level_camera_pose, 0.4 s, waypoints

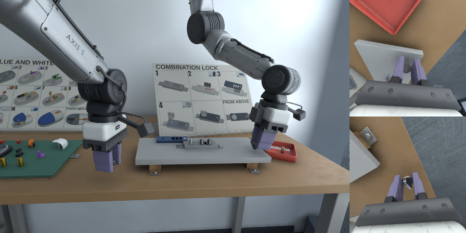R -144 226 421, 0 100 0, -22 0 -98, 25. L 245 210 525, -17 99 -1, 9 1 -100, 20. Base. Camera 275, 1 26 97, 100 -3 0
R464557355500600500478500402025 L561553381483599499509501400020 B500500500

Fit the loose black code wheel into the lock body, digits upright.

R464557355500600500478500402000 L561555381471596497508500400040
